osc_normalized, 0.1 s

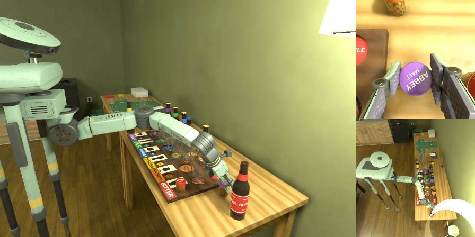R 870 -339 66, 52 8 -85, 15 -99 0, 40. Base. Camera 446 -971 602, 29 90 -33, 95 -30 2

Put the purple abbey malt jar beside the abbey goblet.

[0.000, 0.000, 0.032, 0.000, 0.000, 0.000, 0.52, 0.000, 0.000, 0.000]
